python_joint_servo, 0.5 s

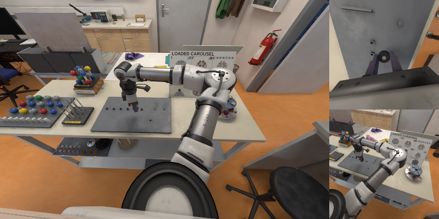R joints 30 104 -89 111 -77 86 -31, 654 207 80, 0 0 -100, -93 -37 0, 31. Torso joints 615. Base. Camera 248 6 544, 66 5 -75, 8 -100 0
arm.servo_j([0.519, 1.816, -1.559, 1.933, -1.341, 1.493, -0.546])
arm.gripper.move(0.031)
torso.move(0.615)
base.move(0.000, 0.000, 0.000)

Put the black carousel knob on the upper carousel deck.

arm.servo_j([0.827, 1.804, -1.466, 1.976, -1.319, 1.579, -0.895])
arm.gripper.move(0.000)
torso.move(0.616)
